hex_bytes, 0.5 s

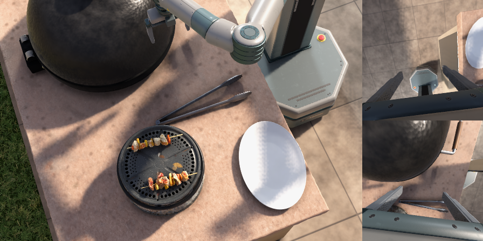R -132 1779 1006, 0 100 0, 93 0 36, 128. L 642 1775 766, 0 100 0, -93 0 -36, 128. Camera 2080, -5 94 35, 100 5 0

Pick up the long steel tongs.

7747F288C85585A7141008647DE7FC75780381D000
